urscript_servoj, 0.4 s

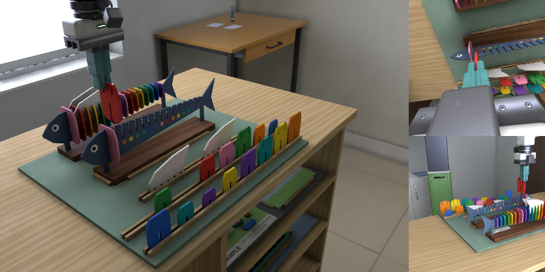R joints -80 80 100 54 -88 -76 3, 733 459 1007, 0 0 -100, 37 -93 0, 3. Torso joints 583. Camera 25 604 1259, 78 -40 -48, -47 -88 -2
servoj([-1.3909, 1.3939, 1.7457, 0.9429, -1.5289, -1.3289, 0.0489])
rq_move(246)
set_torso([0.583])

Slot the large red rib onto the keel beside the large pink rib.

servoj([-1.3787, 1.3599, 1.7482, 0.9099, -1.5105, -1.3059, 0.0643])
rq_move(255)
